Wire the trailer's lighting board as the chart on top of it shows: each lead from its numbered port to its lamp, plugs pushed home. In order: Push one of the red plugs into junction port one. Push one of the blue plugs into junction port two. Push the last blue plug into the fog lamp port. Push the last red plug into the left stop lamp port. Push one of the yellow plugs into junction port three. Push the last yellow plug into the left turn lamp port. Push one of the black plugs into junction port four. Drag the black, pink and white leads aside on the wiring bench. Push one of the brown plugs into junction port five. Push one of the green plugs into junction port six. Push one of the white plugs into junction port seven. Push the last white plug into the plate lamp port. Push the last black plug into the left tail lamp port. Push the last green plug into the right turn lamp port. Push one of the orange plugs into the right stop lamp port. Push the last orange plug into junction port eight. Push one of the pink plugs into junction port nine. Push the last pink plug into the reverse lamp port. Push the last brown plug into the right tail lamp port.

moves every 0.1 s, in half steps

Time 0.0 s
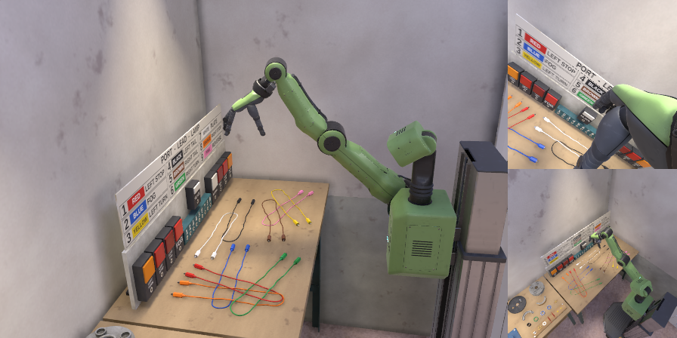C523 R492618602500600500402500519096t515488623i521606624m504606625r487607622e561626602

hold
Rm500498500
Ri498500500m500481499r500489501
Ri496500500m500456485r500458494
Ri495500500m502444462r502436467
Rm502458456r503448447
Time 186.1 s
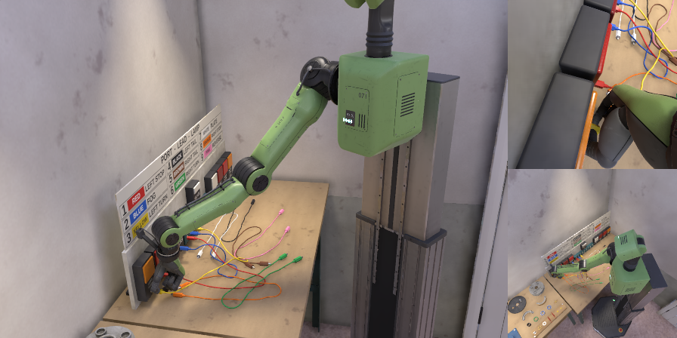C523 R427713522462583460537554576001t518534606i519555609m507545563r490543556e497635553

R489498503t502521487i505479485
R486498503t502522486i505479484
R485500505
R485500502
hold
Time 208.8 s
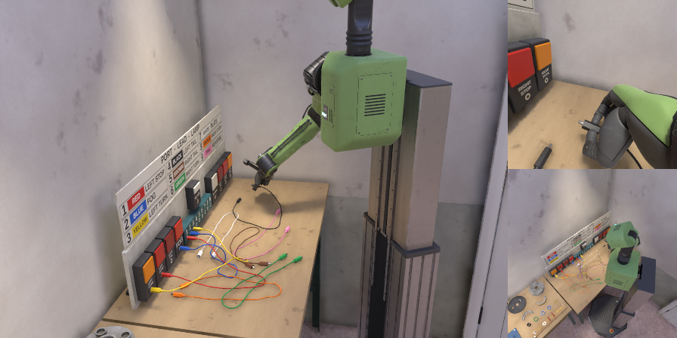C523 R496709691463591520533493594001t518534605i518557608m507544566r490543558e562620659

R453424447510486495500t501510495i502489494m500500498r500500499
R450426436509486496500t501511494i502488493
R453432428503486499500t502514492i503486491r500500498
R455444417498488503500t502516491i503485490m500501499
R458458410491490504500t502518489i500483488
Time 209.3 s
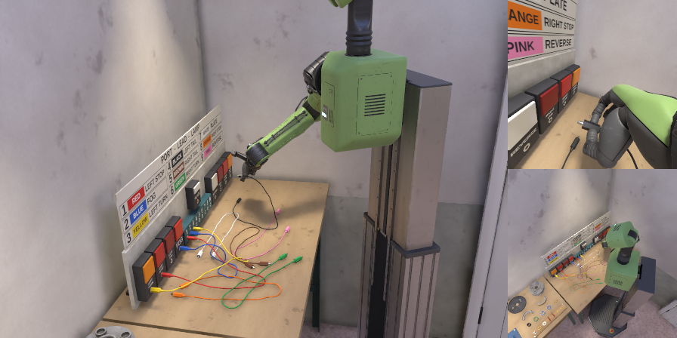C523 R483690673462590520521488597001t518535605i519556607m507545564r490543556e557616662

R462472403485492505500t502518488i503483488
R466486401480492506500t502521488i504480488
R468498397476494508500t502517491i503484491m500500499r499501500
R470506396472496506500t501512494i502487494m500500498r499501499
R472518398472498504500t501509495i501490495
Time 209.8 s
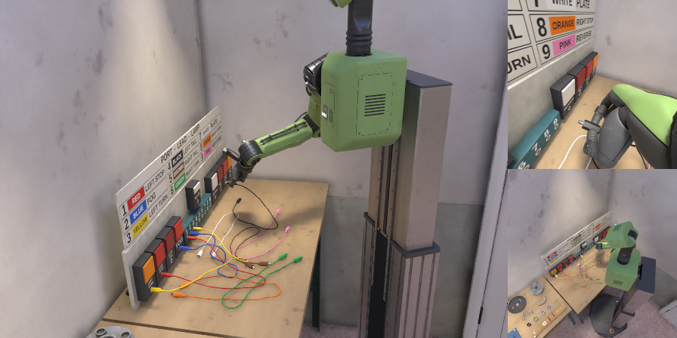C523 R473686645457590500515507599001t518535606i519556608m507545562r489543555e556630651

R473530400472498504500i502490495
R471546406471500501500m500500501
R470560415474502496500
R466574429476504492500
R460582444480504490500t502512493i502488493r500500501
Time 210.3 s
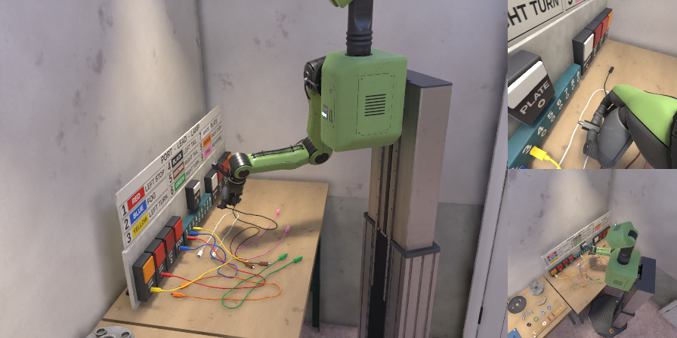C523 R465700620458588478517531593001t518535606i519556608m507545562r489544555e552647629

R454572464486502491500t502514492i503486492
R453552485493502496500t502516490i502484490
R460530501t502518489i501482488
R468514506t503520487i504481487
R482504505t503521486i504480486
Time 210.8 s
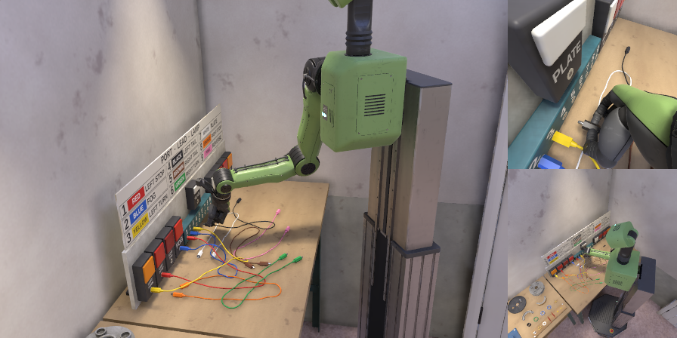C523 R454713616462588472520537591001t518535606i519556608m507545562r489544556e540651618

Rt502518489i503484489
Rt501513493i502488493m500500499r500500499
Rt501510495i501491495
R500500500
R492504502i501490495
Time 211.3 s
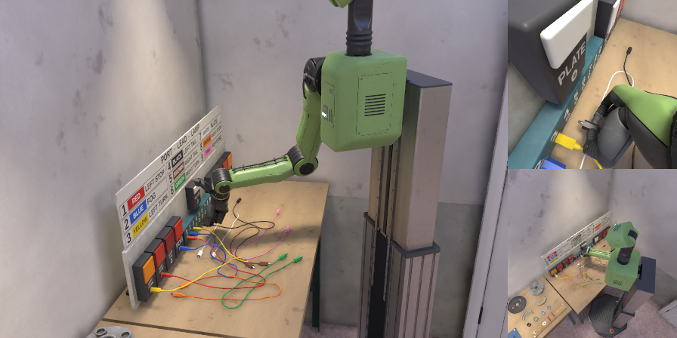C523 R453713616462588473520537591001t518535606i518556608m507545561r489544555e539650618

R485506505
R483504504
R485500502
R486498503
R489498503
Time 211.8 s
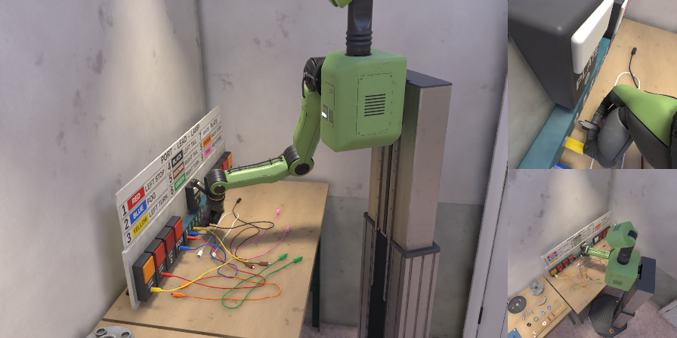C523 R449714617461588473520537591001t518535606i518557609m507545561r489544555e535650617

R487498501
R487498501
R485496502t502512494i502488493m500500501r500500501
R483496501t503514492i503486491
R484498499t503516491i502484489
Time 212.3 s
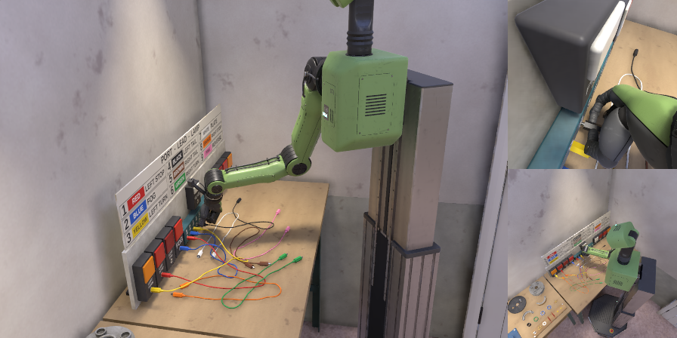C523 R447714618462589473520536591000t516536605i524556609m507545562r489544555e533650617

R485496498t505517490i499482487
Rt506519488i502480486
Rt507520488i504480486
hold
hold
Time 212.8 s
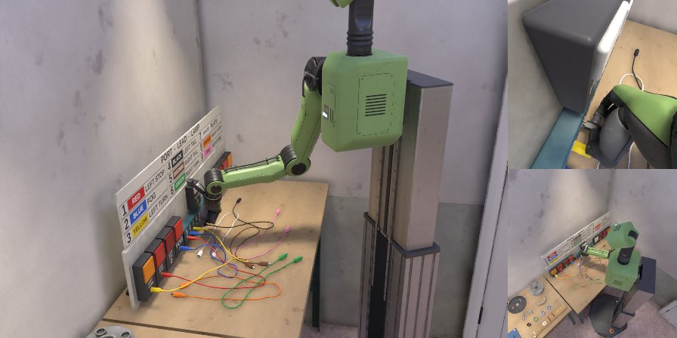C523 R446714618462588473520536591000t515536605i519556608m507545562r489544556e532650617

R488496497
R485496498
R482494496
R479494496499500502500
R478494498
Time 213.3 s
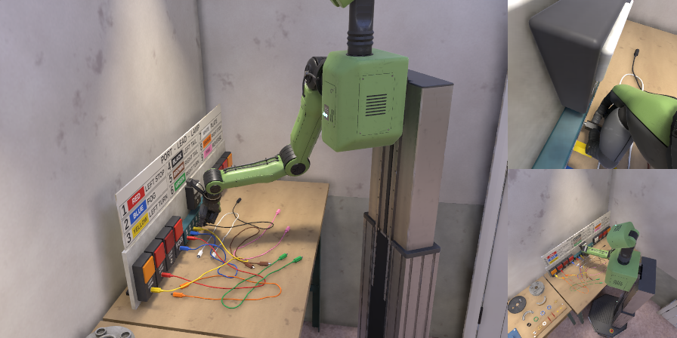C523 R446713617462588473521536591000t515536604i518557608m507545562r489544556e531649616

R476494497
hold
hold
R491496499t505515492i503484490
R500500500500500500500t502505497i501494497
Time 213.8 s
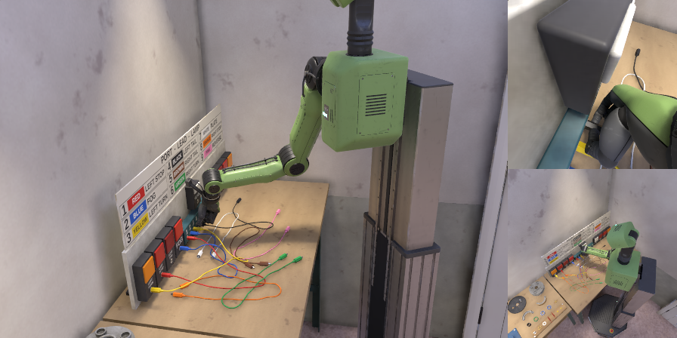C523 R445713618461588473520537591000t516536605i519557608m507545562r489544556e531649616

Rt500499500i500501500
R500496500t499498500i499502500
R512484503503500499500t500496501i500502500
R526466507506500499500t500496500i500503499
R542444512508502498500t500493502i499508499m500499505r500498504
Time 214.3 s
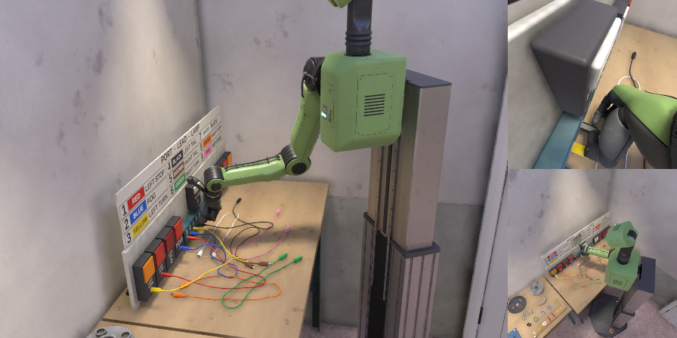C523 R448710618462589475521535591005t516532605i518560608m507545562r489544556e534649618

R558432517511502497500t501495501i499507499m500499506r501497506
R576434526513506494500i499504500m500500506r501497507
R590448537516510489500m500500506r500499506
R597480544517518480500t501500500m500499505r500500504
R598514550516528475500m500499504r500500503
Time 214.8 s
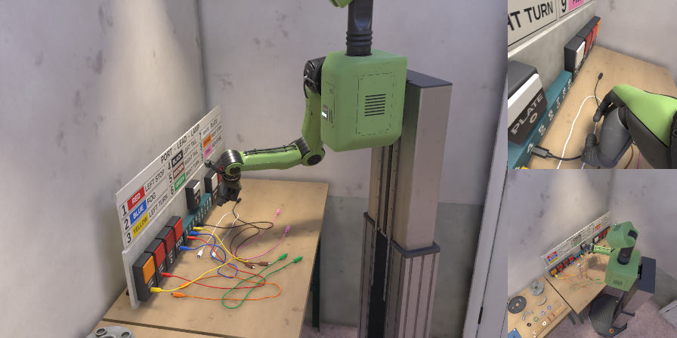C523 R469696627468594490531520593013t517527606i517567608m507544572r490540564e547646631

R592544548515536469500m500499503
R581562544512538465500
R554564531510536466500
R527560517506532468500
R506548509501520479500
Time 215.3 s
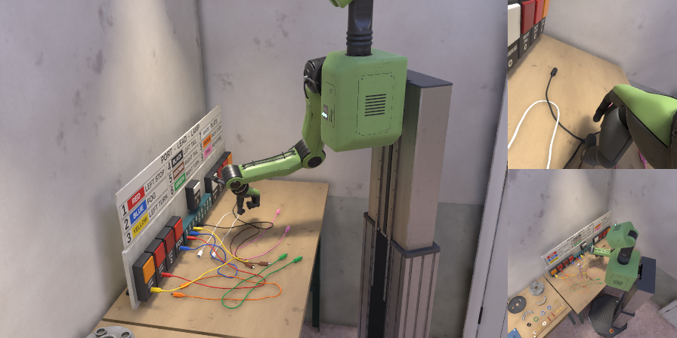C523 R488711638497600505562498578012t517527606i517567608m507543574r490540566e545648626

R500536504499508490500
R500518504
hold
R500500500500500500500
hold
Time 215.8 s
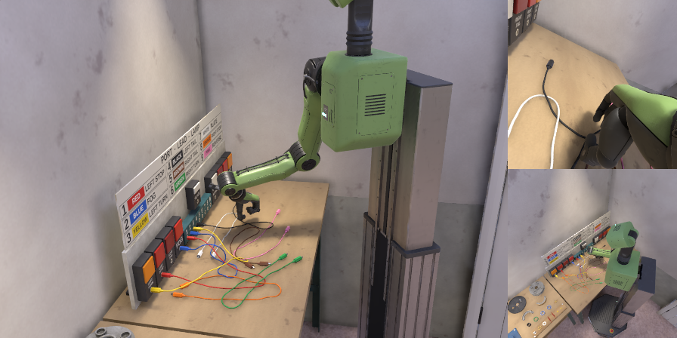C523 R489716639502600505565495576012t517527606i517567608m507543574r490540566e541649624

hold
R489502507t500504500i500496499
R480508513501500503500t500504499i501495498m500500499r500500499
R475516517499500502500t500503500i500497500m500501500r500500501
R477522518t501503499i501496499m500500499r500500499
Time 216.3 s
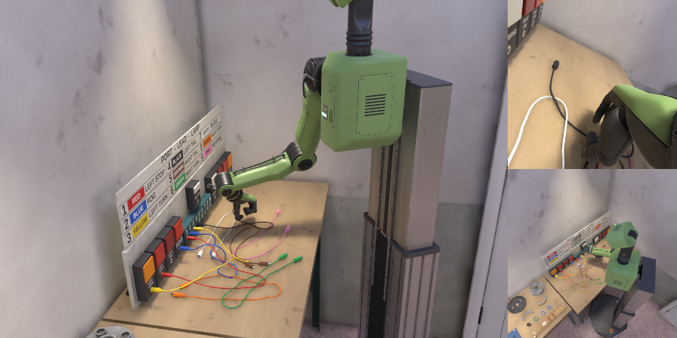C523 R485718641501600504565496576007t517531606i518563607m507543574r490540566e537648623

R484526511498500499500t501509496i502491496m500500497r500500497
R495526504497502498500t500499500i500499500m499500500r500500499
R500520500t499498502i499503502r500500501
R501514498498502499500m500500502
Rt500498501
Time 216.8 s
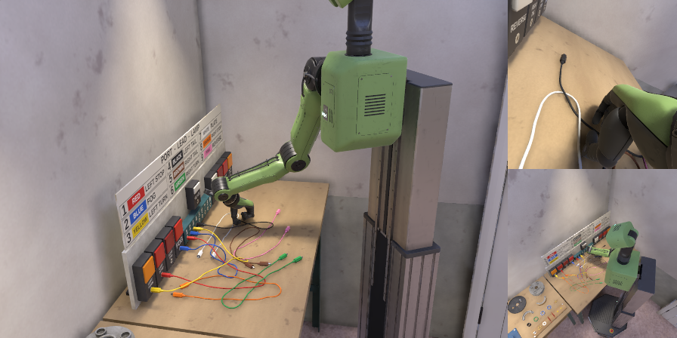C523 R483724642503600502566497575005t517532606i518562608m506543574r490540566e533648621

R500502500
hold
hold
R500502500t500504500i500496500
R500504500i501495500
hold
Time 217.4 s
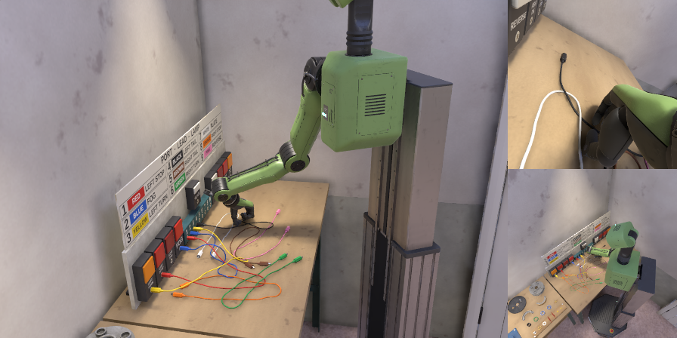C523 R483724642503600502566497575001t517535606i518559607m506543574r490540566e532648621

Rt500502501i500496501
R500504500i500496501
Rt500502501i500496501
Rt500502500i500495500
Rt500503500i501495500
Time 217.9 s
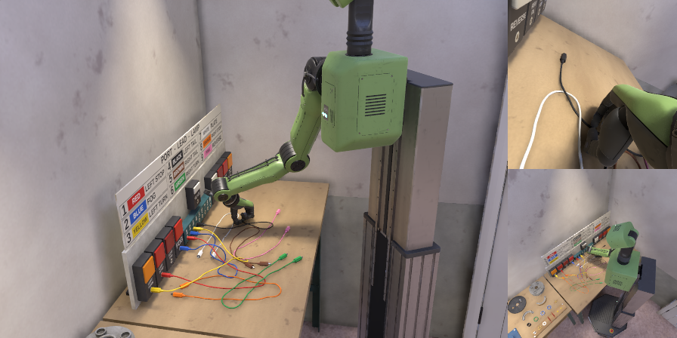C523 R483724642503600502566497575000t517537606i519553608m506543574r490540566e532648621

Rt500503500
Rt500504500i500496500
Ri500496499
Rt500505500
Rt501503498i501497498
R503504499t501506497i501494497m500500497r500500497
R503494499500498500500t501508495i502492495
R507482500500496500500m500500497r500500497
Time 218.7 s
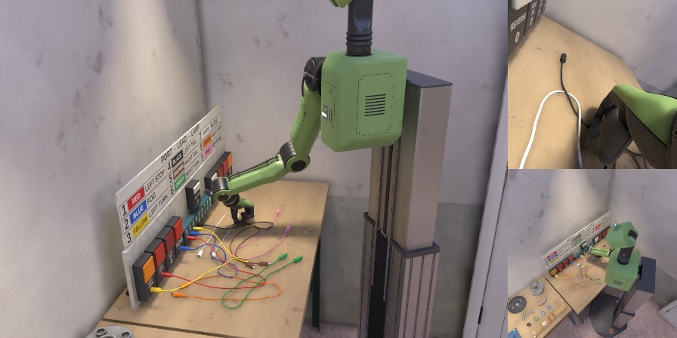C523 R483724642503600502566497575000t517539607i519552608m507543572r490540564e533648621

R524476503500488496500i502492495m500500497r500500497
R545476507499480490500m500500497
R566480511500476488500m500500497r500500497
R580486512501478491500m500500497r500501497
R588494510506494509500m500500497
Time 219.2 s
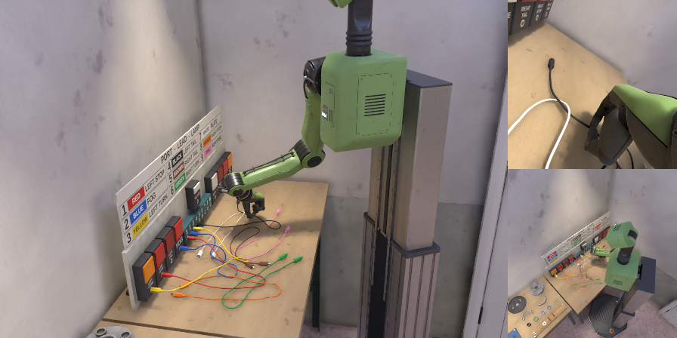C523 R497718644509600504552492585000t517539607i519551608m507543567r490541559e549647629

R591496510513510525500m500500497r500501497
R592496511512514526500m500500497r500501498
R589496513508512521500m500501498r500501498
R587498512504506512500m500501498r500501499
R587500512m500501499r500501499
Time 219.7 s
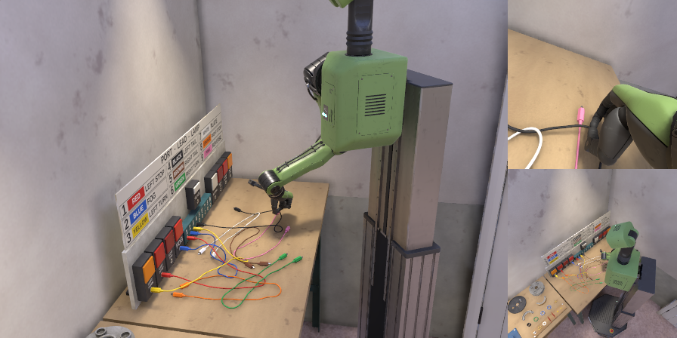C523 R521717648491599512560496580000t517539607i519551608m507544563r490542556e574638638

R585506511
R582514512498500496500
R575520509
R564522507496502495500
R549520505
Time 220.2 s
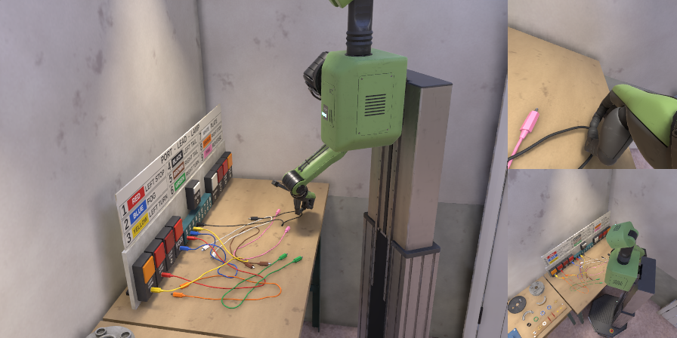C523 R542721651493599511560496580000t517539607i519551608m507545563r490543556e587631641

R533516504498502499500
R518508502498502499500
R507502500
hold
hold
R500502500
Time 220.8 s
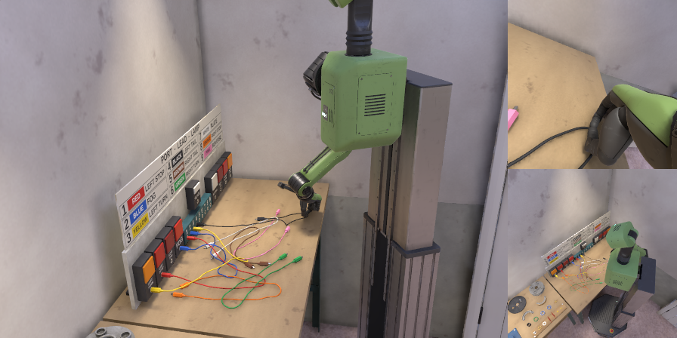C523 R547723652494599510561496579000t517539607i519551608m507545563r490543556e589630641

R498504499t501504497i501498497m500500502r500499502
Rt500495500i499508499m500499504r500499505
R500498500t500489500i498514500m499499509r500498509
R500490500501498503500t500487501i498514501m499501507r500498508
R500480500t500489501m500501505r500499505
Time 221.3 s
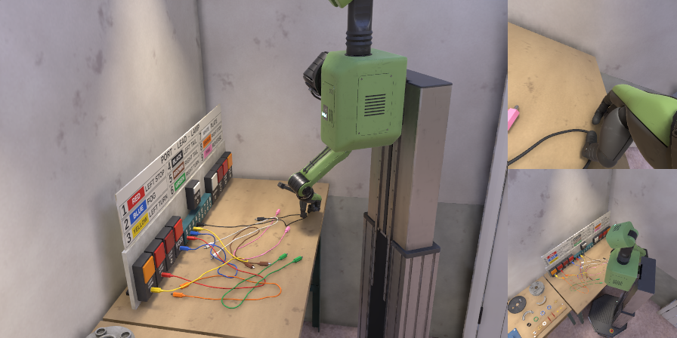C523 R547722652493599510560497580009t517530607i518564608m506544571r490541564e589629641

R500468500503498502500t500493500m500500502r500500502
R500462500503496502500t500499500m500500502r500500501
R500464500502496504500t500502500m500499502
R500472500t500503500
R500484500502498501500
